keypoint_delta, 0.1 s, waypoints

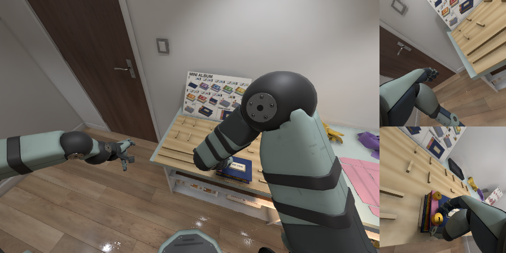R 145 549 288, 0 100 -1, 79 0 61, 34, tips 12 16 104, 20 62 106, 6 62 106, -8 34 53. L -269 498 307, -1 100 -1, 7 -1 -100, 81, tips 13 25 94, 18 -104 95, 4 -105 96, -11 -105 93. Base. Camera 615, 0 71 71, 100 0 0

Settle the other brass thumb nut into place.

R500500500504500503496500497t499500500i500501500m500500500r500500502 L501500500t500501500i500501500m500500500r500501501 B500500500
